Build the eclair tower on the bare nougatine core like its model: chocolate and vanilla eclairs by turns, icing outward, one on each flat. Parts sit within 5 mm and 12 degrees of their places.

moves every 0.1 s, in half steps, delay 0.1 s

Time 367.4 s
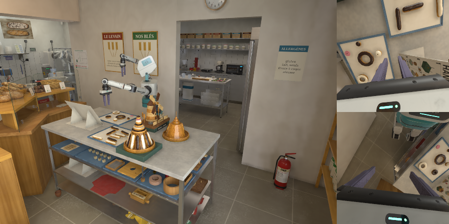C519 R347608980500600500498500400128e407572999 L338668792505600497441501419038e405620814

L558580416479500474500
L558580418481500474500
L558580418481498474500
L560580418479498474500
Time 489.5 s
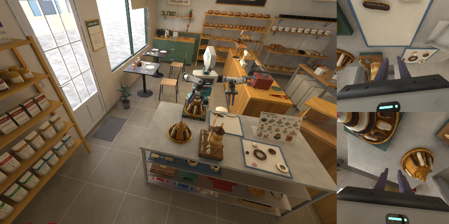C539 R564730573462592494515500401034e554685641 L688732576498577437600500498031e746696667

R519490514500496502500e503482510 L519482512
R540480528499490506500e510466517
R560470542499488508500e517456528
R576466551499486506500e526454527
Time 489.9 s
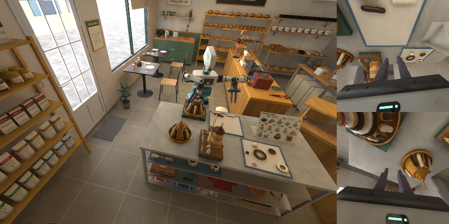C539 R569727577459591492520500402034e556679644 L691729578498578437600500498031e747696668

R585462558499484506500e535450531
R593462563499486506500e545452530
R600464564500488502500e555454533
R605470562500492496500e559464530
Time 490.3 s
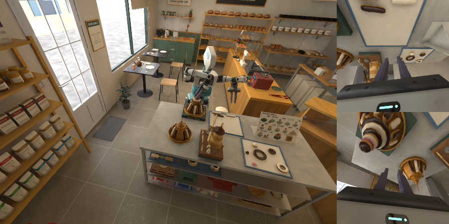C539 R589719590456589486530500405034e566668651 L691729578498578437600500498031e747696668

R607486560503502486500e557482515
R611504555508514477500e550502501
R609532540511524465500e530516485
R604558528510532455500e500524476
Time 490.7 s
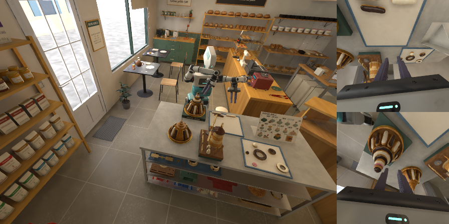C539 R613717602467594491526499403034e576667652 L691729578498578437600500498031e747696668

R597574517509534451500e474528473
R591582513507532450500e459532470
R593586511503526450500e451538467
R593586511500522454500
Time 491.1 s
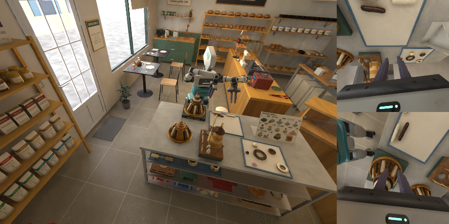C539 R634733606500600500502500400034e569674646 L691729578498578437600500498031e747696668

R593584513500520456500
R593584511498516458500
R591586511496514461500
R586586508495512465500
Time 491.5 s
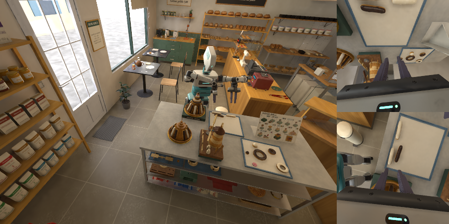C539 R654752609530595497489500401034e565682640 L691729578498578437600500498031e747696668

R576580507495510471500e514530481
R566570504496506478500e524526484
R548558501497504486500
R532544497499502492500
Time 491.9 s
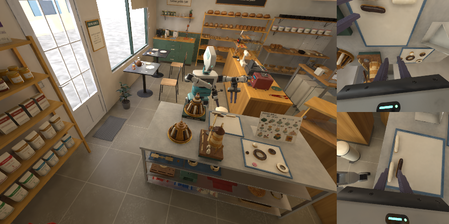C539 R670768611547588492483500402034e570688637 L691729578498578437600500498031e747696668

R516524498
R504508498498500498500
R500500500
hold
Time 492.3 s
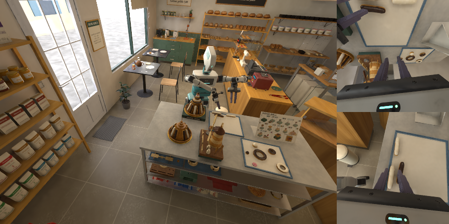C539 R673773610549587491482500402034e572690636 L691729578498578437600500498031e747696668

hold
R500530498
R498558500
R500566500
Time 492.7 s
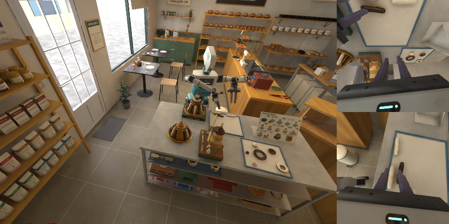C539 R673777610549587491482500402034e573692635 L691729578498578437600500498031e747696668

R500554500
R500532500
R500510502
hold
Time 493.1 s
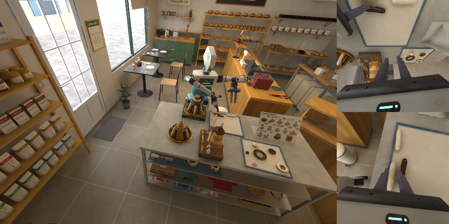C539 R673786610549587491482500402034e574696634 L691729578498578437600500498031e747696668

R500500500
hold
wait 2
R504506500500502500500
R508512501
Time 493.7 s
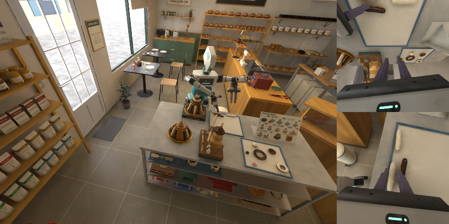C539 R673787610549587491482500402034e575696634 L691729578498578437600500498031e747696668

R510520501500502500500
R508524499500502500496
R506526499
R506526499
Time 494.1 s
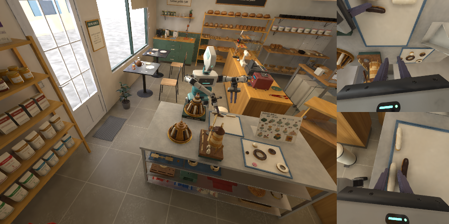C539 R675792610549587490481500402034e578698633 L691729578498578437600500498031e747696668

R504520500
R502512500500500500496
hold
R500504500500500500496
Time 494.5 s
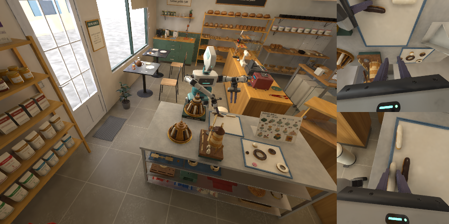C539 R676794610549587490481500402027e579699633 L691729578498578437600500498031e747696668

hold
R500504500500500500496
hold
R500504500500500500496
R500502500
R500486500
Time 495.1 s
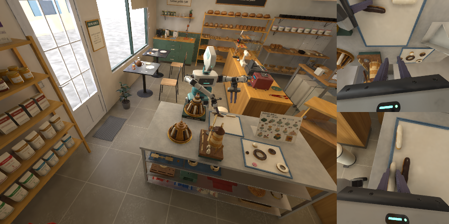C539 R676794610549586490480500402023e579700633 L691729578498578437600500498031e747696668

R498466498500498502496
R485444493499494506500
R463438486501490510500
R426446471504482520500
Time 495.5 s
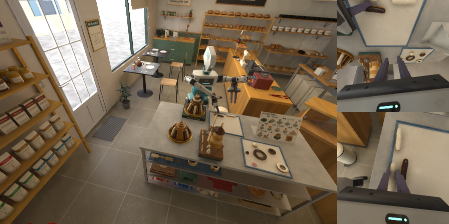C539 R673786609547588492483499401023e574696633 L691729578498578437600500498031e747696668

R394460456503474532500e466492503
R378474448503470536500
R376482446501468536500
R375488440499466536500
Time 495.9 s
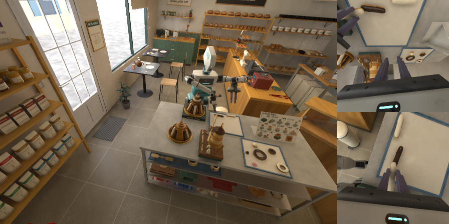C539 R651778600527596500503500400023e567695634 L691729578498578437600500498031e747696668

R376492434495466536500
R378494428493464533500
R381496422491464529500e500500500
R383496421489462527500
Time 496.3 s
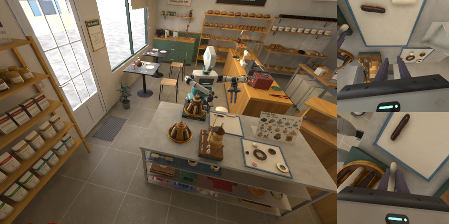C539 R624776586503600501529500404023e566696634 L691729578498578437600500498031e747696668

R383496423487458527500
R382496427486454525500
R382496431484452523500
R379494436482450522500
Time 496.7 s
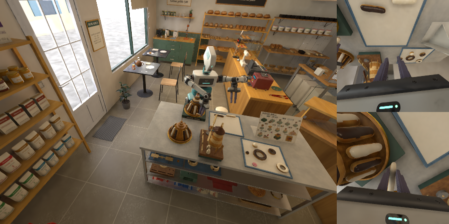C539 R599775569486598490558500418023e560697634 L691729578498578437600500498031e747696668

R381492441478450522500
R383492443476448520500
R383494445474448518500e402506533
R385500445472450515500e394524540
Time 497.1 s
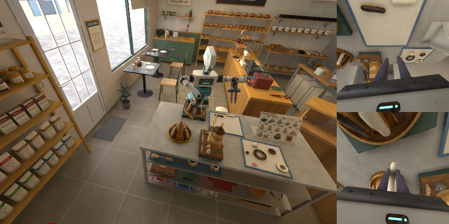C539 R572773556479592467585500447023e541696640 L691729578498578437600500498031e747696668

R391502446471450511500e395538544
R402510449473456508500e411542544
R418518456477464506500
R445526465484474504500
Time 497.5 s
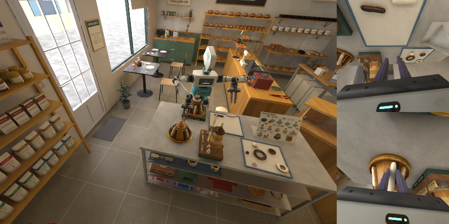C539 R550775545488582443598499479023e522705649 L691729578498578437600500498031e747696668

R468532475490486503500
R485522485496494502500
hold
hold
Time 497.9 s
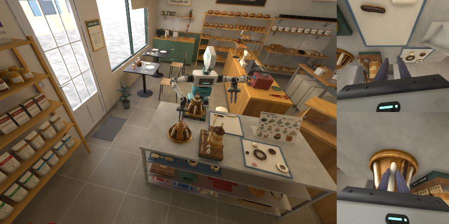C539 R543780540493578437599500489023e520708650 L691729578498578437600500498031e747696668

hold
hold
R506516501500498504500
R510530499501498508500
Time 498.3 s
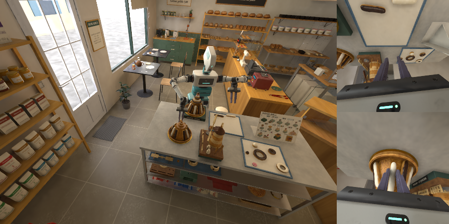C539 R544781540492578437599501490023e521709649 L691729578498578437600500498031e747696668

R506536497501498508500
R500530496
R498522498e498518500
R498512498500500498510e496520500
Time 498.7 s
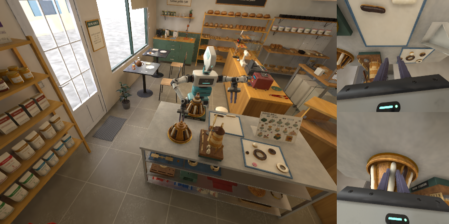C539 R545788540490578438599505491023e523712647 L691729578498578437600500498031e747696668

R498506498500500500509
R498504498500500500500
hold
hold
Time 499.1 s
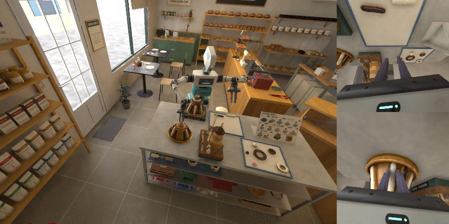C539 R544788540491578438599505491032e522713647 L691729578498578437600500498031e747696668

hold
hold
hold
hold
R503484510
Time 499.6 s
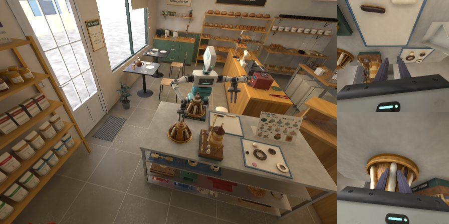C539 R544788539491578438599505491032e522713647 L691729578498578437600500498031e747696668

R504468522
R507450537502502498500
R515438550509502495507
R534432565525502492500
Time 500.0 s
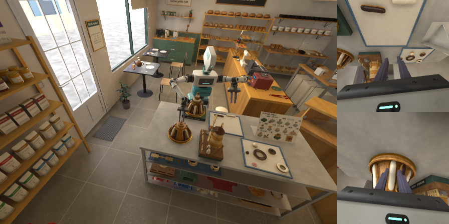C539 R546778547491579440599503490032e518708652 L691729578498578437600500498031e747696668

R555432579541502490500
R573436583551502491500
R580442584557504493500
R587446582559506491500
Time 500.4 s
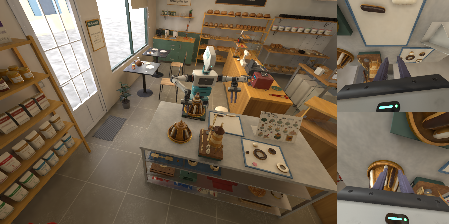C539 R560764564496595470599500488039e524699649 L691729578498578437600500498031e747696668

R593446579559508491500
R600452574557514491500
R608458566555520489500
R616470553549530487500e613504456
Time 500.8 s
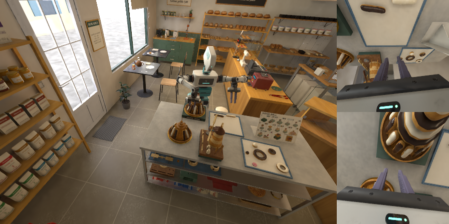C539 R581754580503599511597500478039e545696639 L691729578498578437600500498031e747696668

R622480544544538486500
R623494534533544487500 L500500500
R622508528525550488500
R619518521519554488500
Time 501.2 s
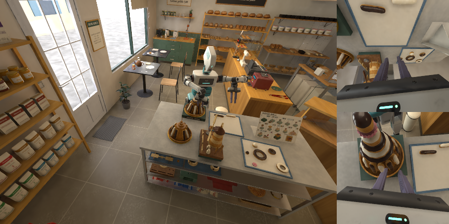C539 R608752588520592533585501447039e563700633 L691729578498578437600500498031e747696668

R615526519513556489500
R611532516507558491500e472504503
R609538516503560492500e469496505
R605542516503562494500
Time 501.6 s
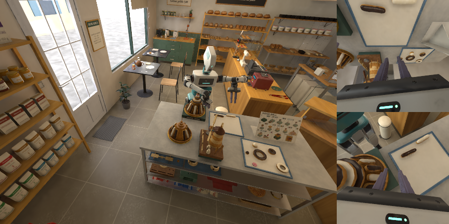C539 R633759592539588527555501417039e560701633 L691729578498578437600500498031e747696668

R603546514501560494500
R599548513499558494500
R597550513498558496500
R593554513498556498500e542472504
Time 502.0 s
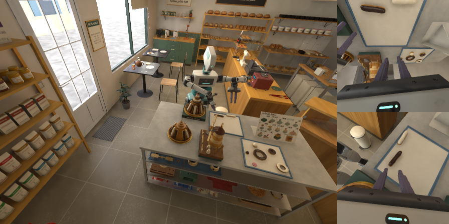C539 R655769595549587508514501401039e561700633 L691729578498578437600500498031e747696668

R591558513498552498500
R579558509498546500500
R568554506498538500500
R550546503498526500500
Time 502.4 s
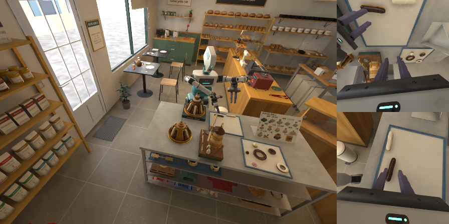C539 R673782597549587491480501402039e577695634 L691729578498578437600500498031e747696668

R534540499498514500500
R518522498
R506508499
hold
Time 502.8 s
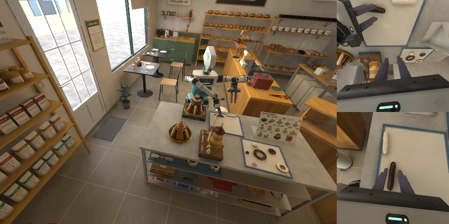C539 R677787597548587487474500404039e583696634 L691729578498578437600500498031e747696668

hold
hold
R508516499
R516532498500502500496
R514536499
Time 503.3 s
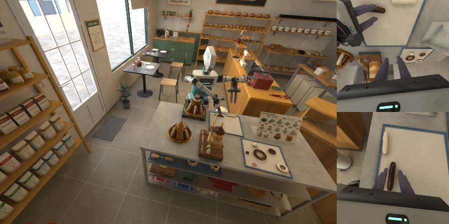C539 R679790597548587487474500403039e586699634 L691729578498578437600500498031e747696668

R508530499
R504520498
R502510498
R500506498500500500496
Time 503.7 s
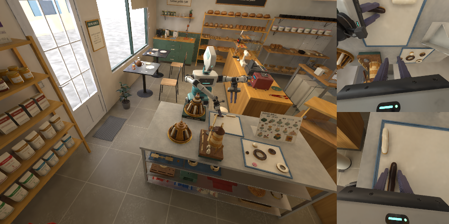C539 R680795597548587487473500404035e588702633 L691729578498578437600500498031e747696668

R500504500
R500502500500500500496
hold
R500500500500500500496
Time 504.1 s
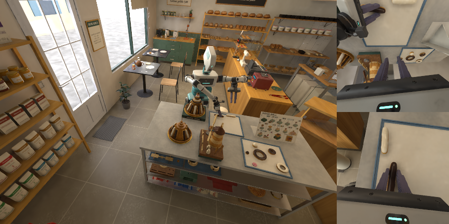C539 R680796597548587487473500404027e588702633 L691729578498578437600500498031e747696668

hold
R500496500
R500482500500500500496
R496462500500502500500
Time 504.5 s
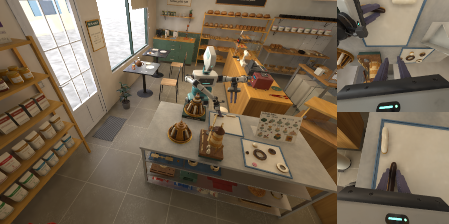C539 R680795597548587487473500404025e587701634 L691729578498578437600500498031e747696668

R483448492500512502496
R465444483501524506500
R439456470507542513500
R415472460510558517500
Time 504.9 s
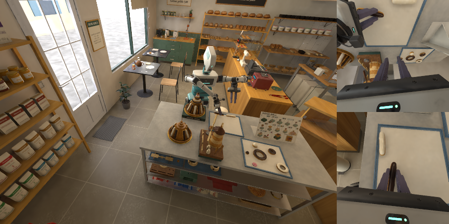C539 R675784594543588481461500408023e586690637 L691729578498578437600500498031e747696668

R406482457510566517496e494462518
R403486461513568515500e480486502
R401490463515568513500e471506491
R401492463517570512500e469520485
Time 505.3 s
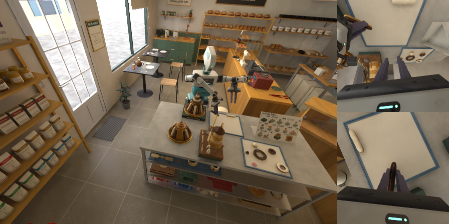C539 R654780585521594474422500438023e582685639 L691729578498578437600500498031e747696668

R403496467519570510500e466530481
R404496469519568508500e469530483
R404498473520568504500e467528485
R406498475522570502500e469532485
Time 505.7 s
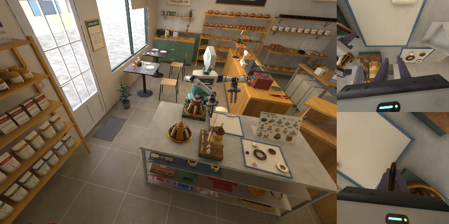C539 R633779578503598482401500486023e574692635 L691729578498578437600500498031e747696668

R408498477522570500500e469532487
R410500479520568498500e463532490
R409500483519568494500e457528492
R411500486519568492500
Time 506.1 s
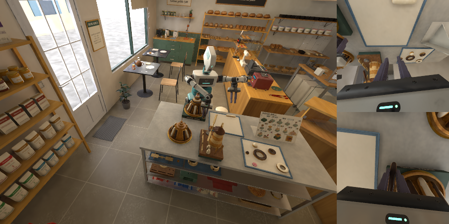C539 R613779574499600498407500538023e566698633 L691729578498578437600500498031e747696668

R411500488517568490500
R413500490515568487500
R415498488514568483500
R417500488512568483500
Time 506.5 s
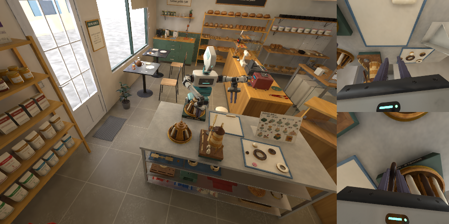C539 R593779571511599508439500579023e553702634 L691729578498578437600500498031e747696668

R417500486510568481500e422524519
R417496482506568480500e419520525
R416494478504570480500e425512531
R420492472502570480500e433508534
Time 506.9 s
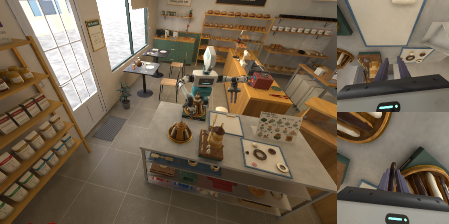C539 R575779568529596504487500599023e536706639 L691729578498578437600500498031e747696668

R421490464498568480500e439506534
R420488458494568479500
R420486452492568481500
R419486446490568483500
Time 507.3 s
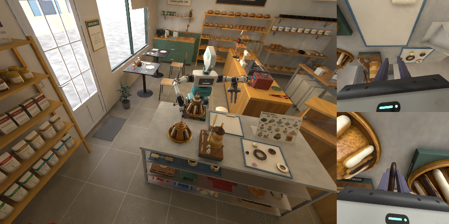C539 R557776560541590483539500592023e524707647 L691729578498578437600500498031e747696668

R419490442488568483500
R419494438487568485500
R427502439487562489500e478516520
R439510444487552493500e487518507
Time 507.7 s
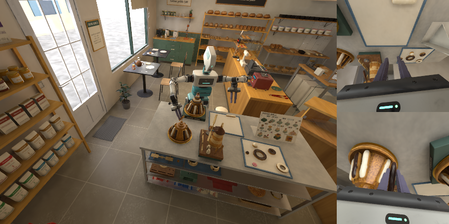C539 R540775547535582455579500561023e517710652 L691729578498578437600500498031e747696668

R460524454488536495500e500512498
R479532468494522497500e509514489
R492522481498510500500
hold
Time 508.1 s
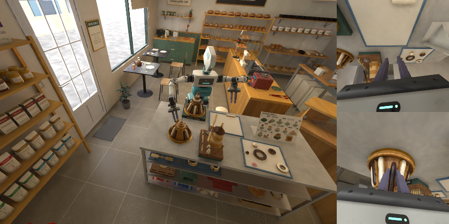C539 R532780539526578443591500541023e518713651 L691729578498578437600500498031e747696668

hold
R502500502500500500500
hold
hold
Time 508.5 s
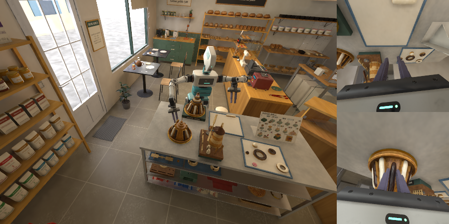C539 R532780538525578443592500540023e518713651 L691729578498578437600500498031e747696668

hold
R500516498497498506500
R501532494495496510500
R503538494
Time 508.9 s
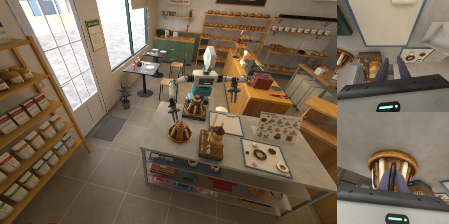C539 R532784538523578442591504542023e519714650 L691729578498578437600500498031e747696668

R503530494498500502500
R500520496
R500510496500500500510
R500506500500500500509
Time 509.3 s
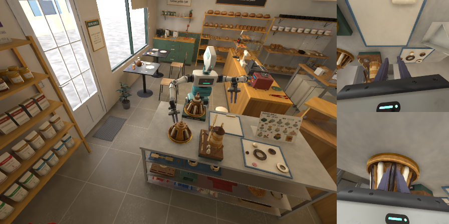C539 R532788537523578441591505542023e520717649 L691729578498578437600500498031e747696668

R500502500
hold
hold
hold
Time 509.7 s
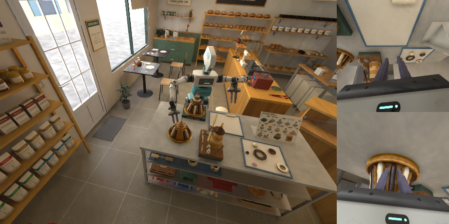C539 R532789537523577441591505542032e519717649 L691729578498578437600500498031e747696668

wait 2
R495484510 L509516507510488499507
R492466521 L519534514520476500500
R493448535504496498500 L524548522530466503500
R501438548508488499500 L529560531537458508500
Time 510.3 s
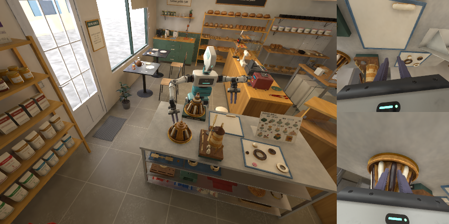C539 R531784540523578441591505542032e516712653 L694734580505584445600500510032e744695665

R527434559518472504500 L531572535543452510500
R552438567525452508500 L529580537545450514500
R568442567529440515500 L527582537544450520500
R572448567526436521500 L525580536542450524500
